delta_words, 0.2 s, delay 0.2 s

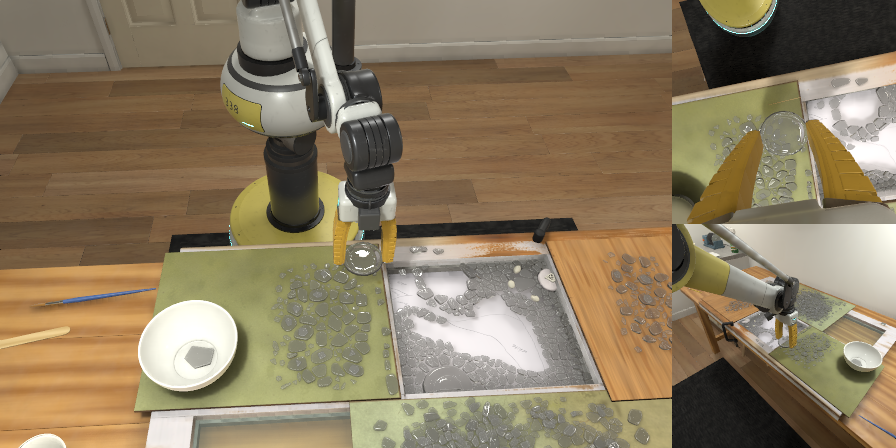R 46 741 578, -1 100 0, 100 1 6, 65. Camera 817, 0 75 66, 100 0 0

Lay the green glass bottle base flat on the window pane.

R right 100 down 2 away 4 tipaway 0 close 5
